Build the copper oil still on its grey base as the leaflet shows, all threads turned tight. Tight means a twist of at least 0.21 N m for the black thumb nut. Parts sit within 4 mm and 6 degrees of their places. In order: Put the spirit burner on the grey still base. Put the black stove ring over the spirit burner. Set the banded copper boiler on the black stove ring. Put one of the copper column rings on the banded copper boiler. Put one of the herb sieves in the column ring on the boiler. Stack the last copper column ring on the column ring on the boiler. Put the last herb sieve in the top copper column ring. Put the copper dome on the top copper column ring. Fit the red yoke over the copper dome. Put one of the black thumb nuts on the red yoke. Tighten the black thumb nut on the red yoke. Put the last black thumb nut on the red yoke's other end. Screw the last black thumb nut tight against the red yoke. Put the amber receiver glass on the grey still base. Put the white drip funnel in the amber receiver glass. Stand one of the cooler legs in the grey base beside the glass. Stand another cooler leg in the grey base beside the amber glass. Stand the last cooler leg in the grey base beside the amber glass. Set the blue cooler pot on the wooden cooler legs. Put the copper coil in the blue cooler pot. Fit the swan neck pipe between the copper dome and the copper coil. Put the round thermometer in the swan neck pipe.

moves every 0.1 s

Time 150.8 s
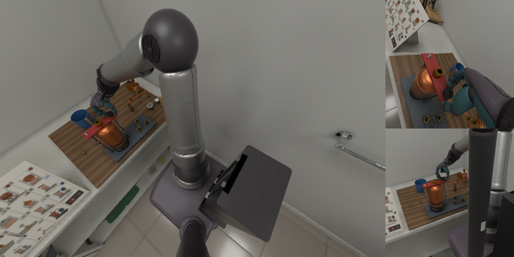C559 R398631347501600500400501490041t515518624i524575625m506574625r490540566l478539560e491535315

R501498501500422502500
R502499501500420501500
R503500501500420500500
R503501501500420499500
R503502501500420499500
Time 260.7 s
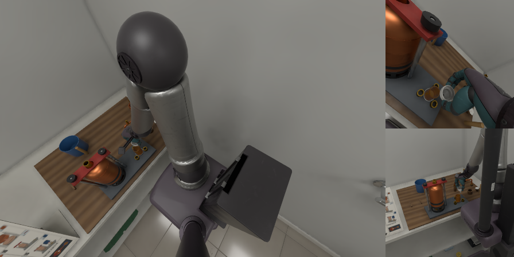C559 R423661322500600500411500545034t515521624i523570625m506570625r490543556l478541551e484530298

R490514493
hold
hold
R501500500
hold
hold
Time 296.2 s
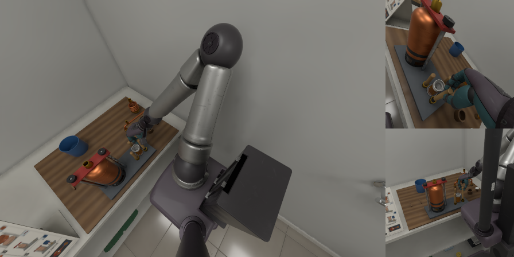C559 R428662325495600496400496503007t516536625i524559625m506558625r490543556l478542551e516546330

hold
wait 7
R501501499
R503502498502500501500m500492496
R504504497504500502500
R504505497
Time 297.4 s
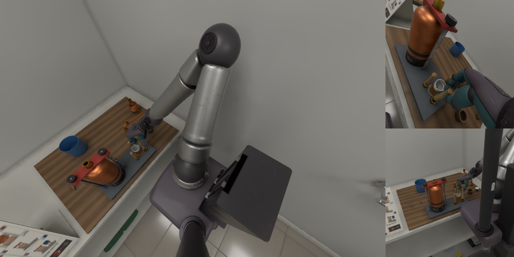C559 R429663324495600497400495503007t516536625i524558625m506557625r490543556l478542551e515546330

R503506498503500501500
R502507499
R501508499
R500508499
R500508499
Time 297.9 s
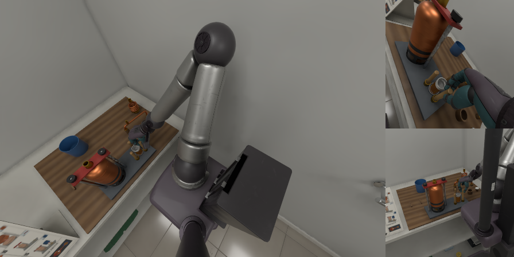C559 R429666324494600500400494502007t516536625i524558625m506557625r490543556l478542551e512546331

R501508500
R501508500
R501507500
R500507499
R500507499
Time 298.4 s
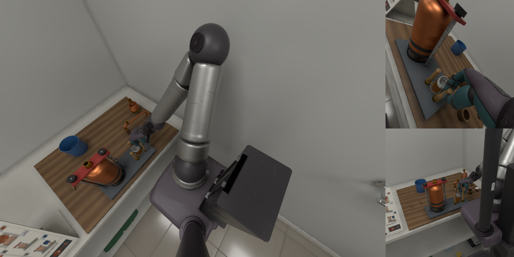C559 R429669324494600500400494502007t516536625i524558625m506557625r490543556l478542551e510547333

R500507499
hold
R501499500
hold
hold
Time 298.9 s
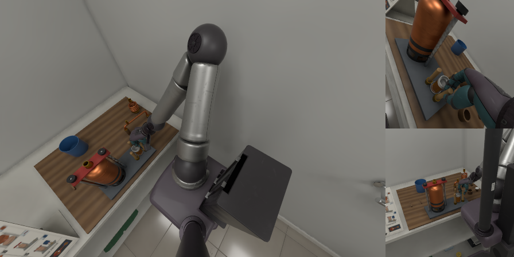C559 R429670324494600500400494502007t516536625i524558625m506557625r490543556l478542551e509547334

hold
hold
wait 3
Rt499509497i499497499m500493497
Rt499504499i499499500m500497499
R501499499t500499500i500501500m500501500
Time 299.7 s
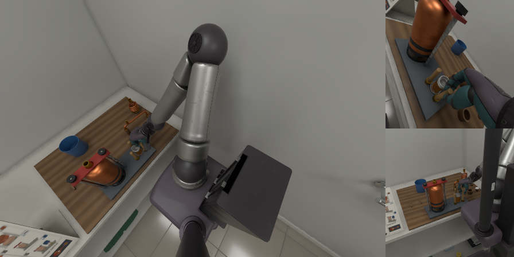C559 R429670324494600500400494502008t516535625i524559625m506557625r490543556l478542551e509547334

Rt500498500i500503500m500503500
Rt500496500i500505500m500505500
Rt500491499i500510500m500510500r500500503l501498502
Ri500506500m500508500r500499504l501497503
Rt499495500r500496505l500499505
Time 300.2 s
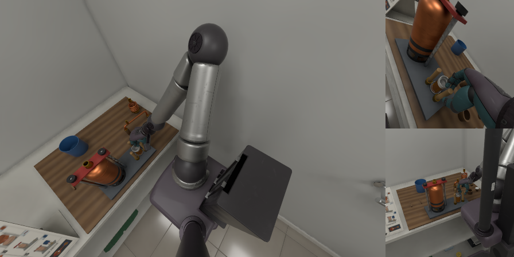C559 R429670324494600500400494502026t516526624i524568625m506567625r490542559l479540553e509547334

Rr500498505l500500504
Rr500500504l500500502
R500498500r500501503l500500502
R500485500r500500502
R500470500r500500502l501500502
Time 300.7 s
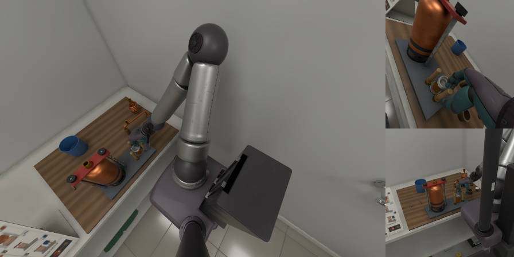C559 R429669324494600500400494502029t515525625i524568625m506568625r490541565l478539558e510547333

R501468500
R502477499r500500501
Rl500500501
hold
hold
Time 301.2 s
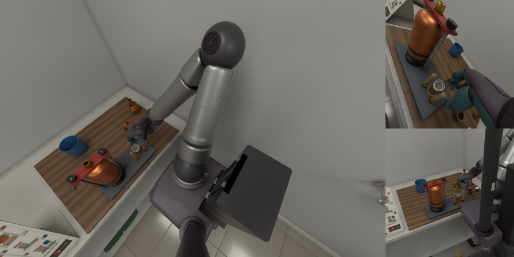C559 R429661324494600500400494502029t515525625i524568625m506568625r490540566l479539559e517543326

hold
hold
Rt500499500i500503500
R500500500t500487502i500518501m500509501r500500503l500500501
Rt499466499i499539495m500526500r498507526l501499514
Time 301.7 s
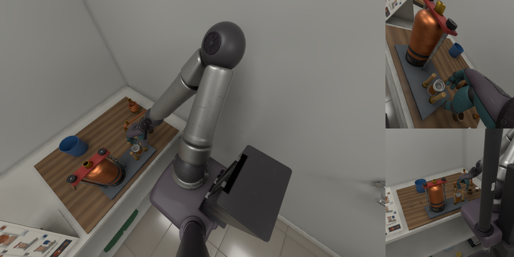C559 R429661324494600500400494502046t515517626i524580626m506574626r490540569l479539561e517544327

Rt499451489i498546488m499549490r497539547l498516538
Rt498456482i497538484m498545486r498576537l493557540
Rt498473484i498521488m498533484r500574512l488581511
Rt501487490i499512492r498545494l493565484
Rr500516494l498530479
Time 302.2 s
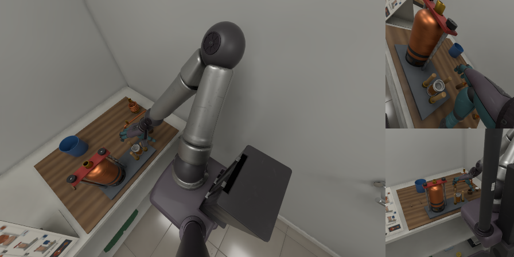C559 R429661324494600500400494502096t514465608i521628608m504629609r488622610l469619590e517544327

Rt502498497r499511494
R491500499t501507506i500489509m500489509r500499503l503495505
R472500500t500512509i500488510m500488510r500495505l502495505
R451500500501500499500t500512508i500492506m500492506r500494504l501495505
R433500501t500504503i500496503m500496503r500494504l500498502
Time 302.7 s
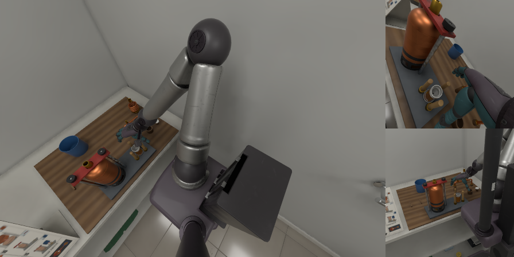C559 R420661324494600500400494502096t515475615i521619616m504619617r488622612l472615594e509543328

R423500501t500498499
R418499501501500499500t500497498
R416499500501500499500t500500499
R415499499501500499500t500503502
R414499499502500499500t500502501i500498500m500499500
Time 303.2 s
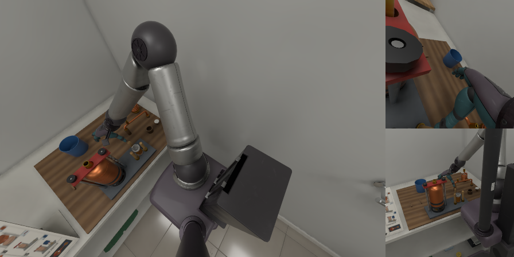C559 R389661325497600501400497503096t515475616i521617618m504618619r488618615l472615595e479543326

R414499499t500499500i500499500m499500500
R414499499502500499500t500501501i500501500
R414499499t501502501i500501500
R415499500501500499500t500502501
R415500500501500499500
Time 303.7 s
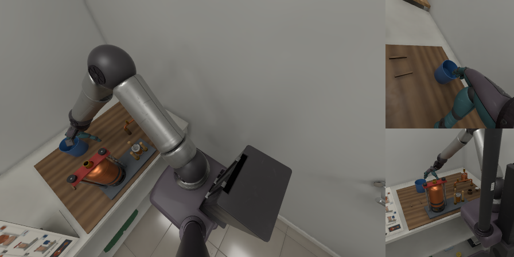C559 R355661326499600502400499503096t515477617i521617618m503617619r488618615l472615595e453551319

R416500501m501500500
R417500501502500499500
R427504501
R447515500
R470522500
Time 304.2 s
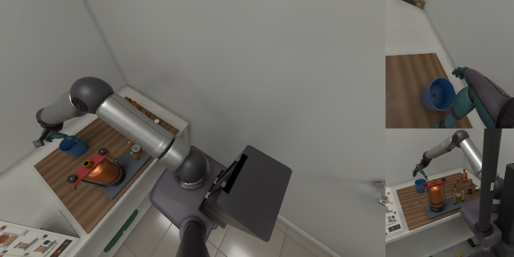C559 R327664326501600504400501502096t515477617i521616618m504618619r488618615l472615595e433568314

R487519501
hold
hold
hold
R502500500
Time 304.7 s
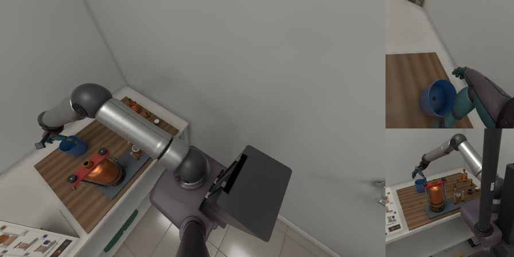C559 R325668326500600504400500503096t515477617i521616618m504618619r488618615l472615595e429574314

hold
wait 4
R502498501
hold
hold
hold
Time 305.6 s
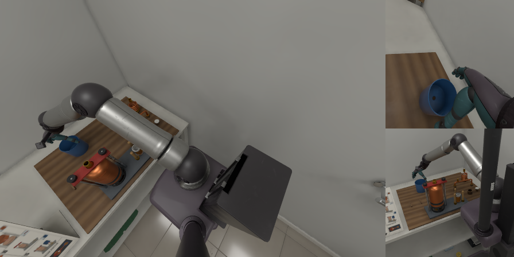C559 R325668326500600504400500503096t515477617i521616618m504618619r488618615l472615595e430573314

R502512500t500501501i500496503m500496503r500497502l500497503
R503524500t500511507i500488507m500488507r500488507l500489508
R503526500i500487507m500487506l500489508
R502518500t500509504i500485504m500487503r500488504l500490506
R501506500t500513503i500488502m500488501r500488501l501491505
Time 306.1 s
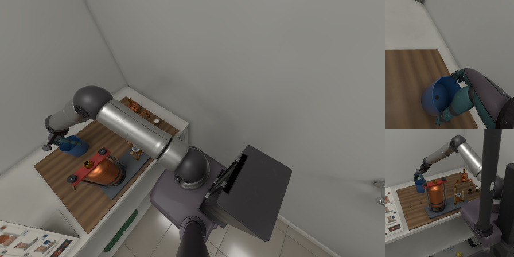C559 R325674326500600504400500503096t515487623i521602625m504602625r488603622l472601604e428577315

R502501500t500505501i500500501m500501500r500496500l500498501
Rt501519504i500496502m500500501
Rt501534504i499487504m500495501
Rt501538503i499480504m500490501l500502499
R501500500t501538502i499473504m500485500r500499500l500501499
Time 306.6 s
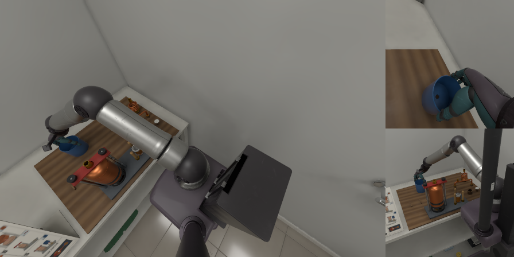C559 R325674326500600504400500503096t515493624i521605624m504604626r488601621l472599605e428577315

Rt501538502r500496500l500499500
Ri499474504
Rt502540502r500494501
hold
R502499500
R503490500
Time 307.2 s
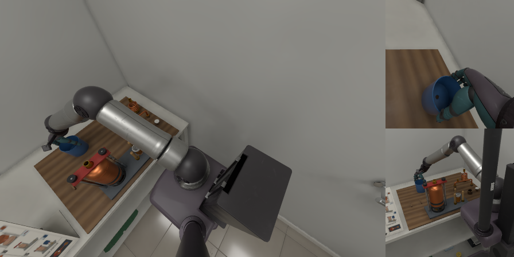C559 R325674326500600504400500503096t514492624i521603625m504603625r487598622l473594607e428577315

R506480501500502501500
R518468504500505501500
R532459507500509501500
R546455509500511500500
R550458510500512500500
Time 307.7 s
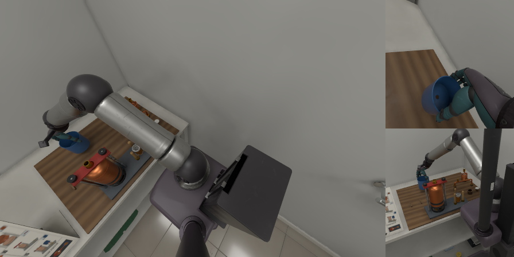C559 R335663328500600504401500511096t515492624i521603625m504603625r487598622l473594607e435565312

R539468508
hold
hold
hold
hold
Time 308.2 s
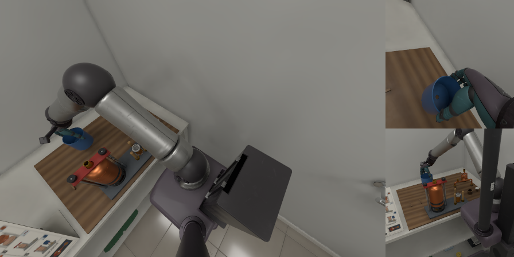C559 R342657330501600504401500517096t515492624i521603625m504603625r487598622l473594607e442555309

hold
B496500500
B484500500
R502497499t500539502 B468501500
B453501500
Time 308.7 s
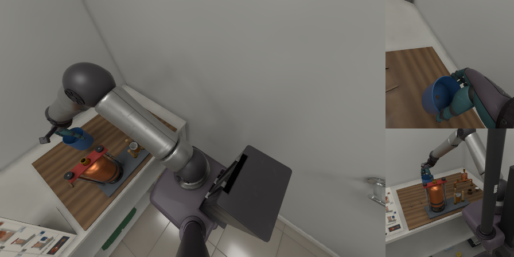C560 R343657329501600503401500517096t515492624i521603625m504603625r487598622l473595607e441555310

B445502501
B444501501
B450501500
B462501500
B479501500
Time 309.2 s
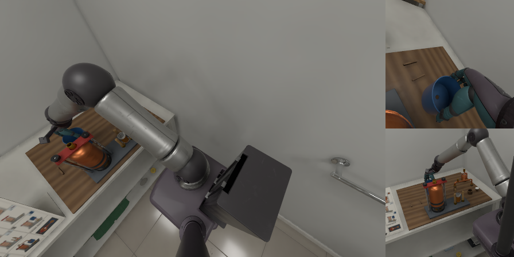C559 R342656330500600504401500517096t515491624i521603625m504603625r487598622l473595607e439556311

hold
hold
hold
hold
hold
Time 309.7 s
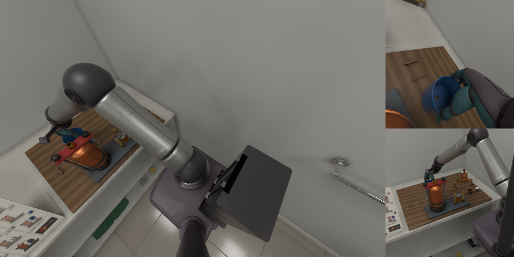C559 R342657329501600504401500517096t515491624i521603625m504603625r487598622l473595607e442556309

hold
hold
hold
R513491515500504500500
R525484530500507500500t499538503i498475504m501487501
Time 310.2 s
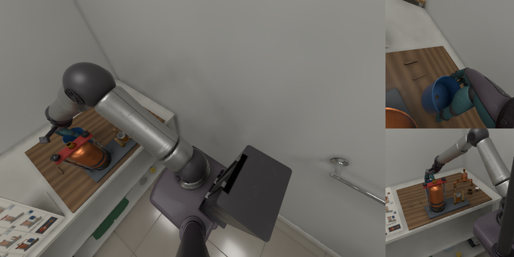C559 R344656331501600504402500518096t515491624i521603625m504602625r487598622l473595607e442555309

R538477545500511500500
R544474550500512500500
R550472547500513500500
R555470540500514500500
R561469526500514500500
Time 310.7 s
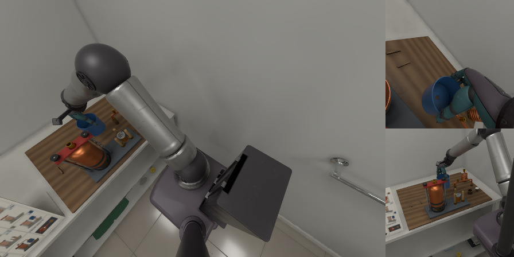C559 R361647348501600503406500534096t514491624i521602625m504602626r487598622l473595607e454547311

R565468510500514500500
R566469492500513500500
R566472479500513499500
R563481471500513499500
R558492469500513499500
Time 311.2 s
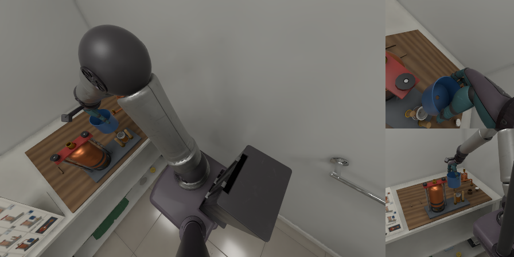C559 R386637344502600503414500551096t514490624i521602625m504602626r487598622l473596607e471534298

R543510477500511500500
R526523486500508500500
R512523494
hold
R502505499
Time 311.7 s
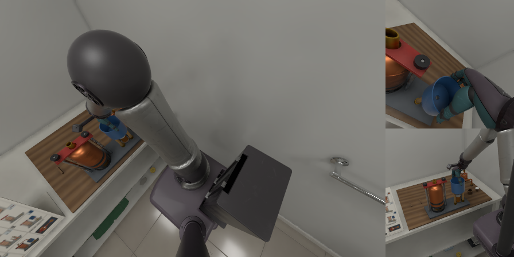C559 R394643340502600503419500558096t514490624i521602625m504602626r487598622l473596607e473532289

Rt502539503r501497500
hold
hold
hold
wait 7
R500500501498500501500
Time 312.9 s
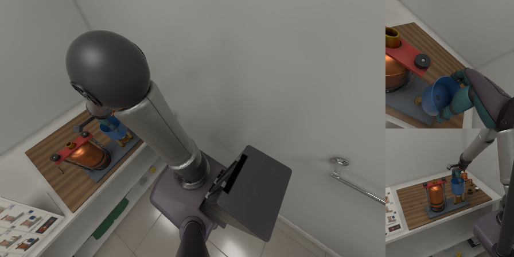C559 R394644340502600503419500558096t515491624i521603625m504602626r488598622l473596606e472532289

R499501501
R499503501
R500505501t500538503r501496500
R501506500
R502506500
